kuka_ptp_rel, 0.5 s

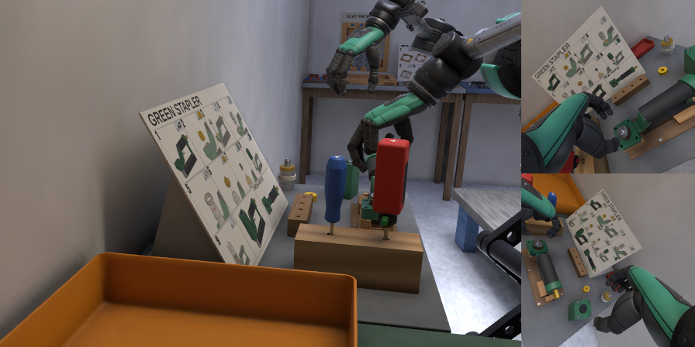R joints 118 79 -86 131 -94 75 -143, 437 -219 1052, 0 -1 -100, 95 30 -1, 63, tips 15 8 124, 21 86 125, 4 86 125, -12 86 122, -28 88 109. L joints -45 142 56 125 69 -52 78, 471 49 949, 1 0 -100, -95 30 -1, 43, tips 15 -18 124, 24 -76 125, 6 -76 125, -10 -40 66, -21 -39 60. Torso joints 214. Base. Camera 805 917 1186, -13 -95 -27, -99 13 2

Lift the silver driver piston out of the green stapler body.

R: PTP_REL {A1 1.01, A2 0.13, A3 1.56, A4 0.76, A5 2.55, A6 1.35, A7 -1.37}
L: PTP_REL {A1 0.08, A2 -0.03, A3 -0.03, A4 0.25, A5 -0.14, A6 -0.06, A7 0.24}
L: GRIP(43.3)
